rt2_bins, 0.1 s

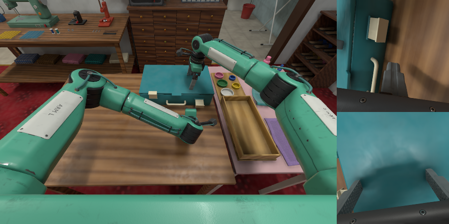R 762 -120 116, 0 14 -99, 100 2 0, 110. L 569 -109 56, 81 -13 -57, -58 0 -82, 0. Base. Head 0 52. Camera 132 -1 634, 62 0 -79, 0 -100 0

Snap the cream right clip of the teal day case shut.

0 129 122 125 127 128 128 0 128 119 125 128 128 128 254 128 128 128 128 128
